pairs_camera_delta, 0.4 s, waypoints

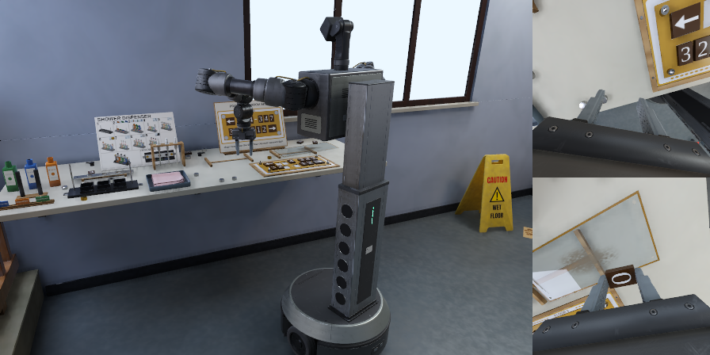R 354 -277 2307, 1 94 34, 98 -6 16, 47. L -109 -125 1892, 1 94 34, 99 5 -16, 57. Base. Camera 646, -1 -94 -34

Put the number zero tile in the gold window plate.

R: position x=-1 y=+0 z=+0 grip=-10 | L: position x=+0 y=+0 z=+0 | base forward=+0 left=+0 turn_left=+12.5
